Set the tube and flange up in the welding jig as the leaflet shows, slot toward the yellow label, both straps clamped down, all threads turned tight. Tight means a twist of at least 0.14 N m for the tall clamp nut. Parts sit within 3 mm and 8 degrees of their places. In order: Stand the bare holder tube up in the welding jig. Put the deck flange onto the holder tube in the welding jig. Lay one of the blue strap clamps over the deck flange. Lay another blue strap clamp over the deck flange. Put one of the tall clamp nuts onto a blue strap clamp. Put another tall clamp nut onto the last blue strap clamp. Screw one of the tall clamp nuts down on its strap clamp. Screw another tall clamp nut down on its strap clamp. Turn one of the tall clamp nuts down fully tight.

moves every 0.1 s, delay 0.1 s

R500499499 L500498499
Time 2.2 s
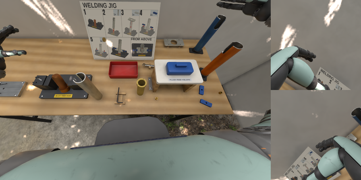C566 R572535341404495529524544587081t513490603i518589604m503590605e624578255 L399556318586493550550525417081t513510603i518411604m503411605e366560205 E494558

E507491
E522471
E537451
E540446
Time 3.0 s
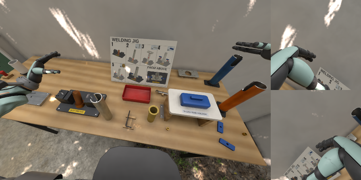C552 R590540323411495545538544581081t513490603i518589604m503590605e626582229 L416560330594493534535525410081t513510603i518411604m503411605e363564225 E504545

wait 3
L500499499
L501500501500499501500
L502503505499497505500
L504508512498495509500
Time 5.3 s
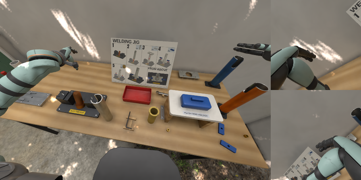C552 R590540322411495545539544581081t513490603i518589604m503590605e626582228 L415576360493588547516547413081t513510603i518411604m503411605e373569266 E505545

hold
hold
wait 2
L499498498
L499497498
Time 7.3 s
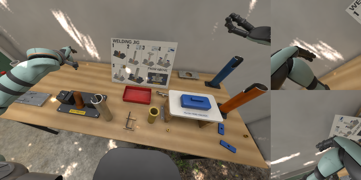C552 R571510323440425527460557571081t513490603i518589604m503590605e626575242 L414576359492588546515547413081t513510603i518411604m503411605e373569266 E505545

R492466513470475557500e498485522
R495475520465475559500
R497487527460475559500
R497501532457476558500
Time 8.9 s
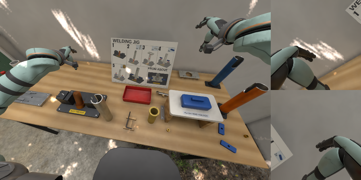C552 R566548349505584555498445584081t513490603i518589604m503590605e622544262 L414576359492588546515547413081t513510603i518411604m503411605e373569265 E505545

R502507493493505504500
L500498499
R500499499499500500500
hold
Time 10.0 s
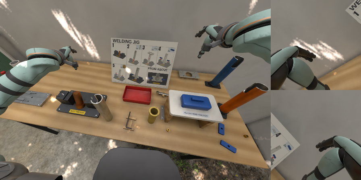C552 R566551346503589546506453588081t513490603i518589604m503590605e622543262 L414576359492588546515547413081t513510603i518411604m503411605e373569265 E505545

R498499498m500499500
R490500494499500501500t500505501i500495501m500495500
R480500489499500502500
R469501484499499504500m500496500
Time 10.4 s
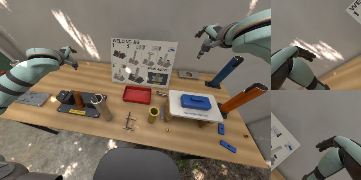C552 R563551345502589546506454589081t513492604i518586605m503587605e621543265 L414576359492588546515547413081t513510603i518411604m503411605e373569265 E505545

R460503480499499505500
R454503477498499505500
R451503475498498505500
R449504474497498505500
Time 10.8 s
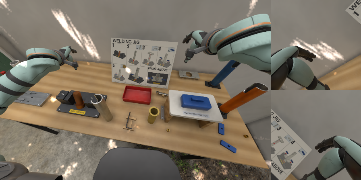C552 R548553337496590544508456589077t513495604i518584605m503585605e616543272 L414576359492588546515547413081t513510603i518411604m503411605e373569265 E505545

R449504474497499505500
R450503474497499505500
R450503474496499504500
R449503474495499504500
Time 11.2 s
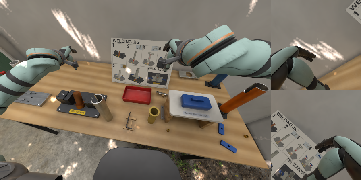C552 R522555325488591540510461592077t513495604i518584605m503585605e596536288 L414576359492588546515547413081t513510603i518411604m503411605e373569265 E505545

R449504474495499503500
R450504474495499503500
R450503474494499503500
R451503475493498502500
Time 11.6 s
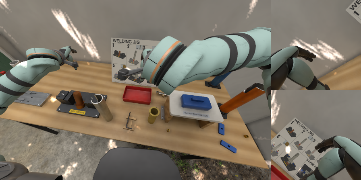C552 R499558314484593533510468594077t513495604i518584605m503585605e573524295 L414576359492588546516547413081t513510603i518411604m503411605e373569265 E505545

R451503475493498501500e447489504
R451503474493499501500e446493500
R452503475493499501500e449496497
R458503478494499501500e456499495
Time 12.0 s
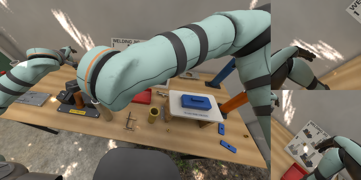C552 R477560303483596523509478597077t513495604i518584605m503585605e549519295 L415576359492588546516547413081t513510603i518411604m503411605e373569265 E505545

R465502482495499501500
R476501487496499502500e477498494
R485500492e487494494
R493498496499499501500
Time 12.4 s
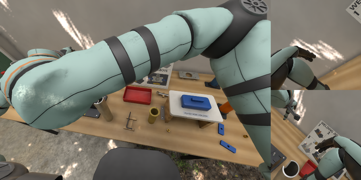C552 R463562296482597516509485598077t513495604i518584605m503585605e537516292 L415576359492588546516547413081t513510603i518411604m503411605e374570266 E505545

hold
hold
hold
hold
R498509501497500497500e494502499
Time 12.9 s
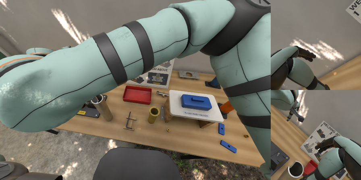C552 R461562296482597515508486599077t513495604i518584605m503585605e537516292 L415576359492588546515547413081t513510603i518411604m503411605e374569265 E505545

R495520504493501492500e488502497
R493527506491501489500e484504496
R492532507491500489500e480511497
R494530505494500493500e486517501
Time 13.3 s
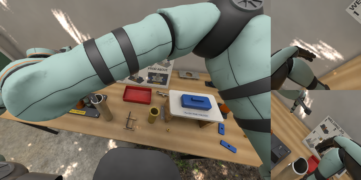C552 R459570297492599507508494599077t513495604i518584605m503585605e532516290 L415576359492588546515547413081t513510603i518411604m503411605e373569266 E505545

R498528501497500497500e491520504
R501527499499500499500e494520504
R501524498e496519504
R501521498e498517504
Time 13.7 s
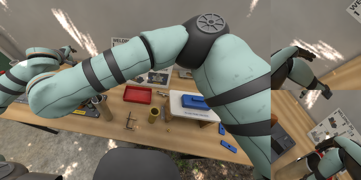C552 R458584299500600500508500600077t513495604i518584605m503585605e527523291 L415576359492588546515547413081t513510603i518411604m503411605e374569265 E505545

R501515499
R501508499
hold
hold
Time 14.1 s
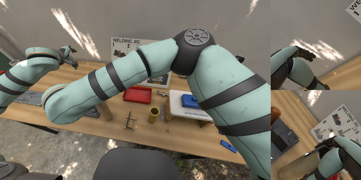C552 R458591298500600500508500600077t513495604i518584605m503585605e526528292 L415575359492588546515547413081t513510603i518411604m503411605e374569265 E505545

hold
hold
Rt500504500i500497500m500497500
Rt500506500i500495500m500495500
Ri500495500m500495500
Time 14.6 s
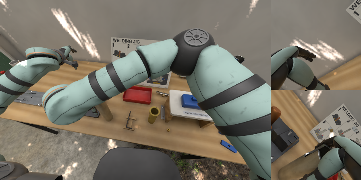C552 R457591299500600500508500600076t513495604i518583605m503584605e526528292 L415575359492588546515547413081t513510603i518411604m503411605e374569265 E505545

Rt500505500i500495500m500495500
Rt500506500i500495500m500495500
Rt500506500i500495500m500495500
Rt500505500i500495500m500495500
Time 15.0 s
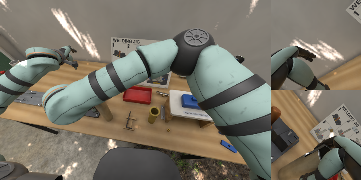C552 R457591298500600500508500600062t513502604i518577605m504578605e526528292 L415575359492588546515547413081t513510603i518411604m503411605e374569265 E505545

Rt500505500i500495500m500495500
Rt500505500i500495500m500495500
Rt500505500i500495500m500495500
Rt500504500i500495500m500495500
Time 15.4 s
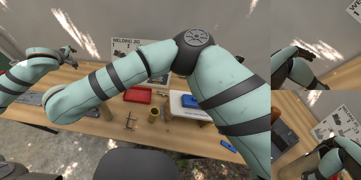C552 R458591298500600500508500600048t513509604i518570605m504571605e526528292 L415575359492588546515547413081t513510603i518411604m503411605e374569265 E505545

Rt500504500i500495500m500495500
Rt500499500i500501500m500495500
Rt500504500i500498500m500499500
Rt501514498i500492499m500497499
Rt501523496i500486498m500495499
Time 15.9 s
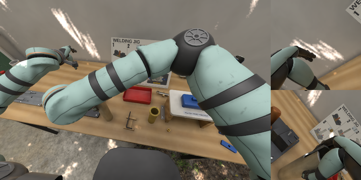C552 R457591299500600500508500600045t513510605i518568605m504567605e526528292 L415575359492588546515547413081t513510603i518411604m503411605e374569265 E505545

R501497499t501523495i500485497m500493498
R501490499t501524495i499483497m500490498
R501482499
R502479499500497500500t502523495
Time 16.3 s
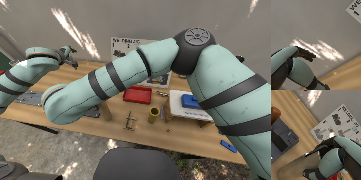C552 R458589298500600500508500600041t512513604i518566605m503567605e526527291 L415575359492588546515547413081t513510603i518411604m503411605e374569265 E505545

R502479499500493500500t502524494
R503481499500489500500
R504484499500485500500
R504485499500483500500
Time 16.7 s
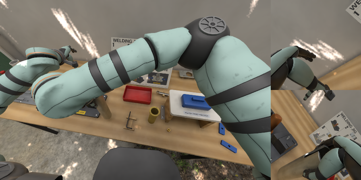C552 R458581299500600500498500600041t512513604i518566605m503566605e530524292 L415575359492588546515547413081t513510603i518411604m503411605e374569265 E505545

R504485499500482500500e517514509
R504485499500482500500
R504485499500482500500
R504485498500482500500
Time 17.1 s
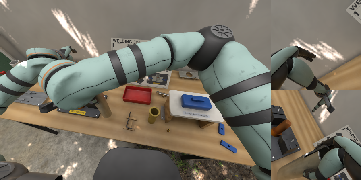C552 R459575299500600500468500595041t512513604i518566605m503566605e540530297 L415576359492588546515547413081t513510603i518411604m503411605e374569265 E505545

R504484499500482500500
R503485499499482500500
R504485499500482500500
R504484499500482500500e511516504
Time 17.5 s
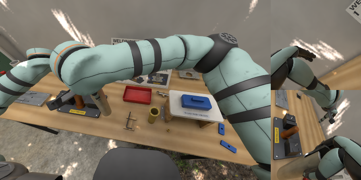C552 R460570299500600500445500584041t512513604i518566605m503566605e546533299 L415576359492588546515547413081t513510603i518411604m503411605e374569265 E505545

R504484499500482500500
R504485499500482500500
R504485498500482500500
R504485498500482500500
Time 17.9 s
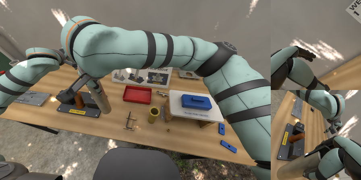C552 R462564299500600500424500565041t512513604i518566605m503566605e550538300 L415576359492588546515547413081t513510603i518411604m503411605e373569265 E505545

R504484499500482500500
R504484499500482500500
R504484499500482500500
R503484498500482500500
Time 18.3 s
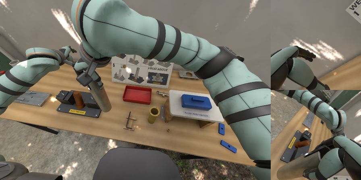C552 R463557299500600500408500538041t512513604i518566605m503566605e552542300 L415576359492588546515547413081t513510603i518411604m503411605e373569265 E505545

R503485498500482500500e496508500
R504485499500482500500
R504485499500482500500
R504486498500484500500
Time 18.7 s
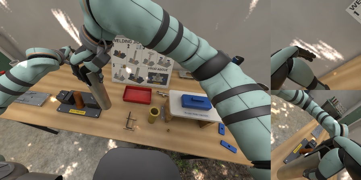C552 R464552299500600500401500515041t512513604i518566605m503566605e551543300 L415576359492588546515547413081t513510603i518411604m503411605e373569265 E505545

R503488498500487500500
R502491498500491500500
R502494499500494500500
R502495499
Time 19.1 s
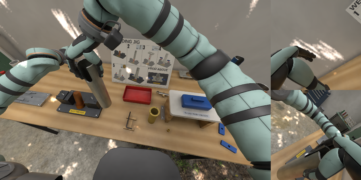C552 R465547299500600500400500493041t512513604i518566605m503566605e549542300 L415576359492588546515547413081t513510603i518411604m503411605e373569265 E505545

hold
hold
hold
hold
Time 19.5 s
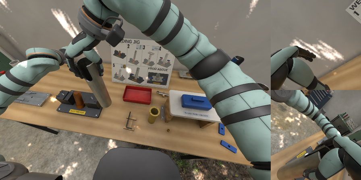C552 R465547299500600500400500492041t512513604i518566605m503566605e549542300 L415576359492588546515547413081t513510603i518411604m503411605e373569265 E505545

hold
R502499499
hold
hold
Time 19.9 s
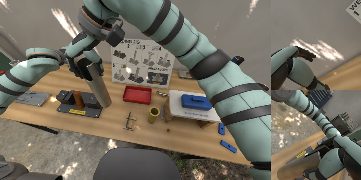C552 R465547299500600500400500492041t512513604i518566605m503566605e549542300 L415576359492588546515547413081t513510603i518411604m503411605e373569265 E505545

R501497498
hold
hold
B502506499
B505518496
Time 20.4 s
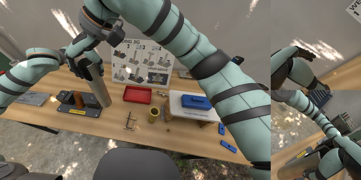C552 R465547299500600500400500492041t512513604i518566605m503566605e549542300 L415576359492588546515547413081t513510603i518411604m503411605e373569265 E505545

B508530494
B510540492
B513548490
B515555489
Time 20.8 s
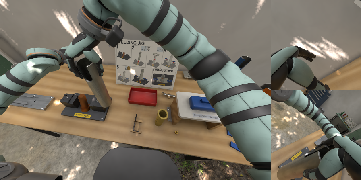C552 R465547299500600500400500492041t512513604i518566605m503566605e550542300 L414576359492588546515547413081t513510603i518411604m503411605e375569264 E505545

B516559489
B516560488
B515559488
B514555489
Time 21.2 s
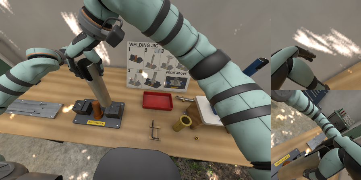C552 R465547299500600500400500492041t512513604i518566605m503566605e550542300 L415576359492588546516547413081t513510603i518411604m503411605e374569265 E505545

B513548491
B511539493
B508528494
B504516496
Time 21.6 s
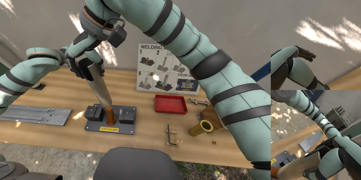C552 R466547298501600500400501492041t512513604i518566605m503566605e553542299 L416576359492588546516547413081t513510603i518411604m503411605e377569264 E505545

hold
hold
hold
hold
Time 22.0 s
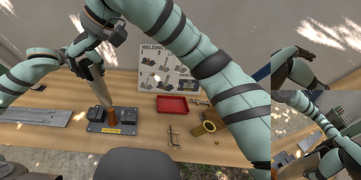C552 R466547298500600500400500492041t512513604i518566605m503566605e550542300 L415575359492588547515547413081t513510603i518411604m503411605e373569266 E505545

hold
hold
hold
hold
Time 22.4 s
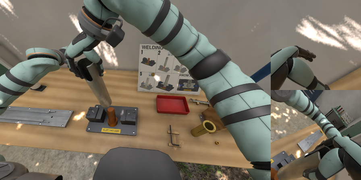C552 R465547299500600500400500492041t512513604i518566605m503566605e550542300 L415576359492588546516547413081t513510603i518411604m503411605e374569265 E505545

hold
hold
R501501504497499501500
R501505509493499501500
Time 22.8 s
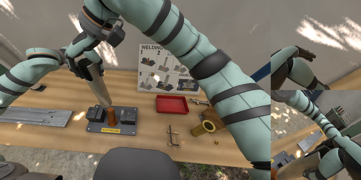C552 R465547300500600498400499491041t512513604i518566605m503566605e549543300 L415576359492588546515547413081t513510603i518411604m503411605e373569265 E505545

R502509514490499501500
R503512519487498502500
R503514521485497502500
R502515522485498502500
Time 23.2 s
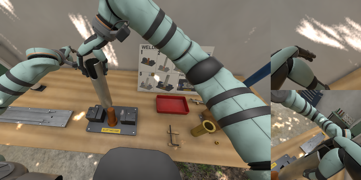C552 R466553307498598478401495488041t512513604i518566605m503566605e548549300 L415576359492588546515547413081t513510603i518411604m503411605e373569265 E505545

R502513520487498502500
R502511515489498501500
R502507510492499501500
R502504506495500501500
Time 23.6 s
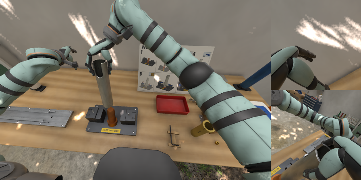C552 R466559314497592461401491487041t512513604i517566605m503566605e545552299 L415576359492588546515547413081t513510603i518411604m503411605e373569265 E505545

R502500503
hold
R501498498500500500500
R501498498
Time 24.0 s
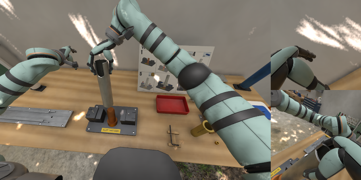C552 R466560315496591459401490487041t512513604i517566605m503566605e544553299 L415576359492588546515547413081t513510603i518411604m503411605e373569265 E505545

R501499498
R502505495498500499500
R503512492497500498500
R503514492498500498500
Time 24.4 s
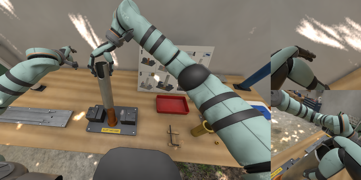C552 R467562314497590457401491488041t512513604i517566605m503566605e544554299 L415576359492588546515547413081t513510603i518411604m503411605e373569265 E505545

R502513493
R501512493
R501512493
R501516492
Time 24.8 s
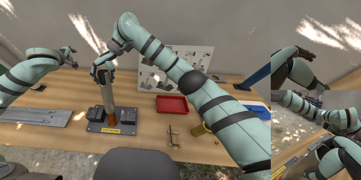C552 R467569312499590457401492488041t512513604i517566605m503566605e546559298 L415576359492588546515547413081t513510603i518411604m503411605e373569265 E505545

R500519491500501500500
R500522490500502499500
R501523490499502499500
R501519491
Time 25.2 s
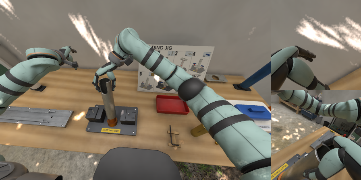C552 R467580308499590456401494490041t512513604i517566605m503566605e549569297 L415576359492588546515547413081t513510603i518411604m503411605e373569265 E505545

R501513493500501500500e500515495
R501509494
R500506495
R500503497t504524495m501492498
